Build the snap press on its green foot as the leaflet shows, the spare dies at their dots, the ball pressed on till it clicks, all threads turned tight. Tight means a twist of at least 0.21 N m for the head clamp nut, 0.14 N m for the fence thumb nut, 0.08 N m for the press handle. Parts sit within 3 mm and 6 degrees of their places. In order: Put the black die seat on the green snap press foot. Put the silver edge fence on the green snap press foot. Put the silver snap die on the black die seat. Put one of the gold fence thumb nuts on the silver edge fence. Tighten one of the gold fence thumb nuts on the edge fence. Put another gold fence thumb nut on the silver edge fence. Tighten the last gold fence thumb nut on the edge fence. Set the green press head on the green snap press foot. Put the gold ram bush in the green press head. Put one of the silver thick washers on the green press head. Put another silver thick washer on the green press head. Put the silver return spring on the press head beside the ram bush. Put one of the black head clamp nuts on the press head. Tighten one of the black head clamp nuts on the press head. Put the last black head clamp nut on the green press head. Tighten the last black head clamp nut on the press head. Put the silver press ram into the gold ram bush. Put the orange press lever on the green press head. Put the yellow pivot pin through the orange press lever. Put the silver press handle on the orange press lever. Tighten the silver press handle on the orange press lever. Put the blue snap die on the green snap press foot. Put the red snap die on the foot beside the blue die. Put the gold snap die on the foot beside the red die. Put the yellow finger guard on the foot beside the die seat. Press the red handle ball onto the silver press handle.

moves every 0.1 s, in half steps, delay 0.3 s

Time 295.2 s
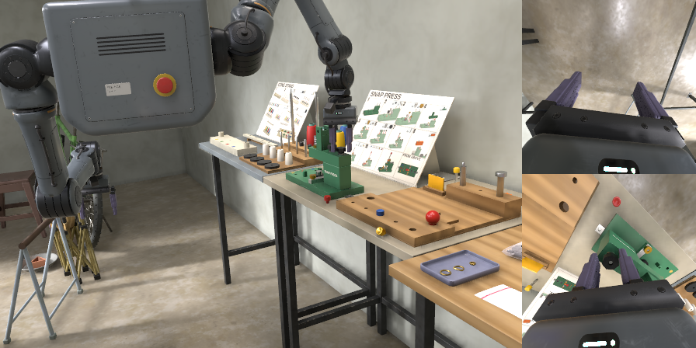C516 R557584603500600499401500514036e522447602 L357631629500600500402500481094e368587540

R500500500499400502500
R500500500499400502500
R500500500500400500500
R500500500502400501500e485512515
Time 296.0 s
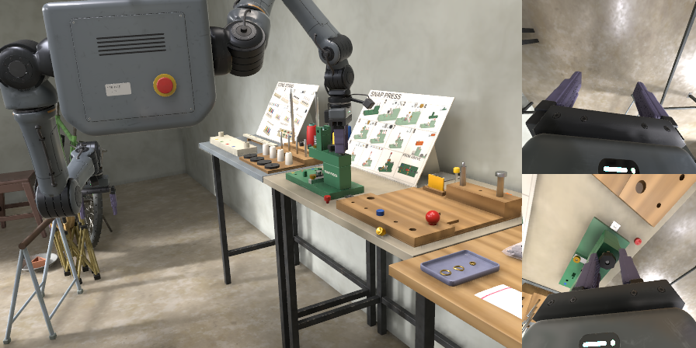C516 R558584603500600499483499401036e513453611 L357631629500600500402500481094e368587540

R499500497499400502500
R501500498499400502500
R501500498500400500500
R501500498500400500500e488516512
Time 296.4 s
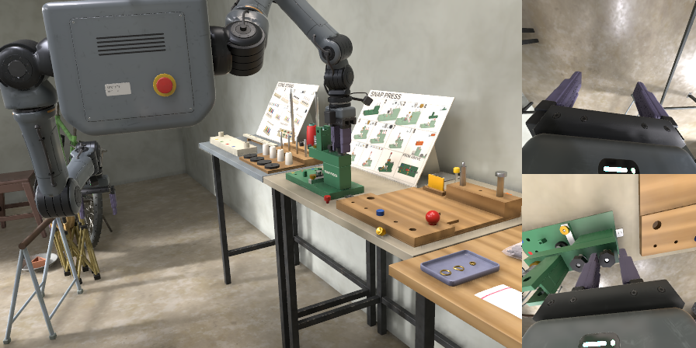C516 R557584603500600499557499418036e509457615 L357631629500600500402500481094e368586540

R501500498499400502500
R502500501499400502500
R501500503499400502500
R499500502501400503500e488518512
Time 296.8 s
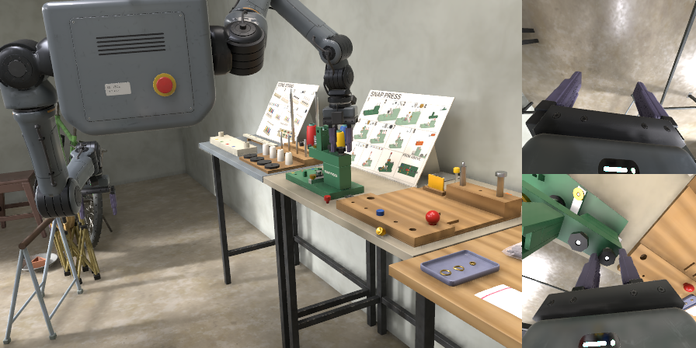C516 R557584603500600499598500481036e506461619 L357631629500600500402500481094e368586540

R500500500502400501500
R501500498500400500500e489518510
R500500500499400502500
R500500500499404502500
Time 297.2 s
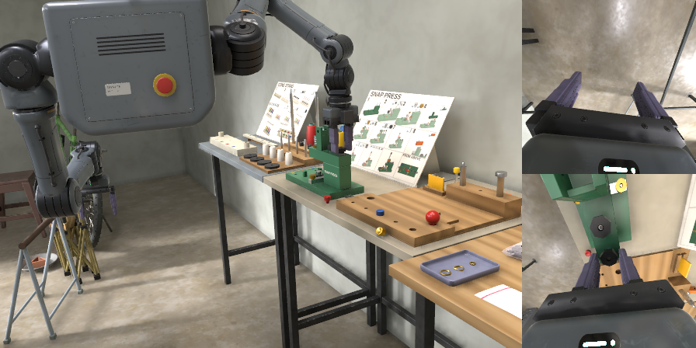C516 R558584603500600499583500555036e503466622 L357631629500600500402500481094e368587540

R500500500499420502500
R498500499499440502464e497508503
R498500499500468500500
hold
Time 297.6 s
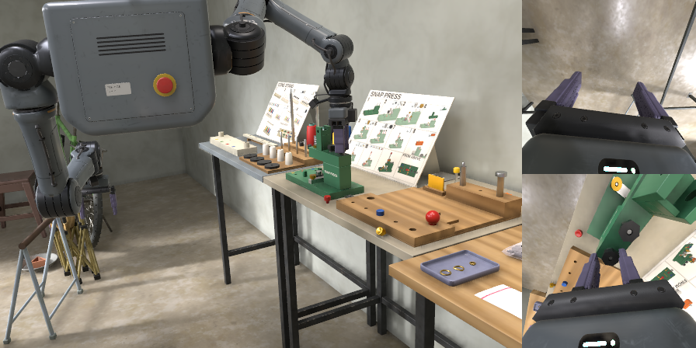C516 R558583603500600499527501596036e501471624 L357631629500600500402500481094e368587540

hold
R499500493499500502500
hold
hold
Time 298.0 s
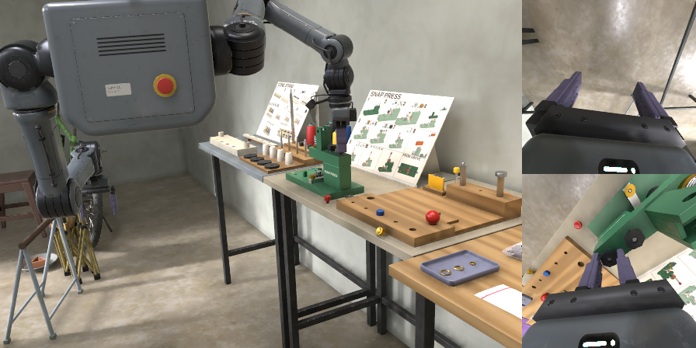C516 R558583604501600499513500599027e500471624 L357631630500600500402500481094e368587540

hold
R498500490497526501500
R498500490498552499500
R498500490498576499500
R500500491498590499500
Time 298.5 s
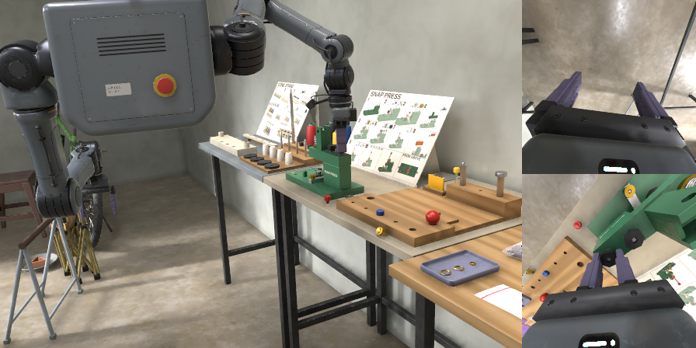C516 R558583604500600500515500599027e501470624 L357631630500600500402500481094e368587540

R499500493498574499500e511480490
R499500493498550499500
R499500493498538499500
R499500493498536499500
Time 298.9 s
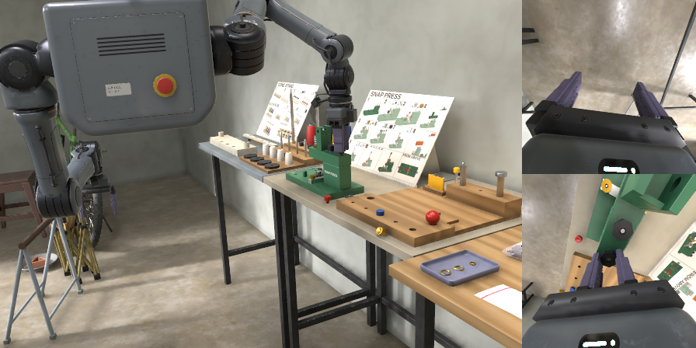C516 R558583604500600500565500576027e503467623 L357631630500600500402500481094e368587540

R499500493498536499500
R499500493498540499500
R499500493498564499500
R499500493498590499500e510480487
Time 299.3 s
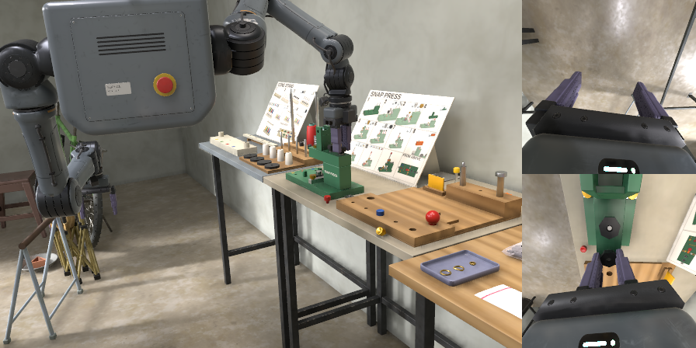C516 R557583604500600499584501554027e504465622 L357631630500600500402500481094e368586540

R501500494499602497500
R501500494499604497500
R501500494498602499500e514478484
R501500494498598499500
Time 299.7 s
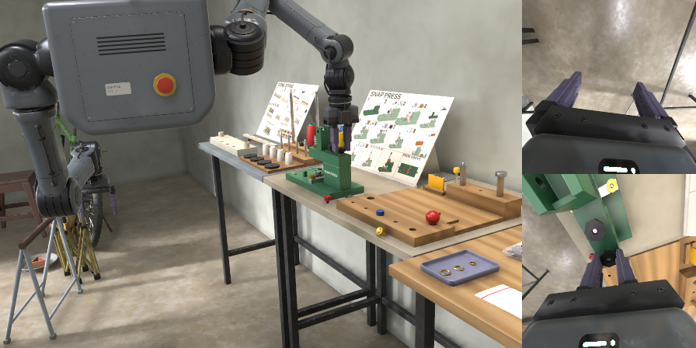C516 R557584604499600500600501503027e506462619 L357631630500600500402500481094e368587540

R501500492498576499500
R501500492496550498500
R501500492496538498500
R501500492496536498500e506490492
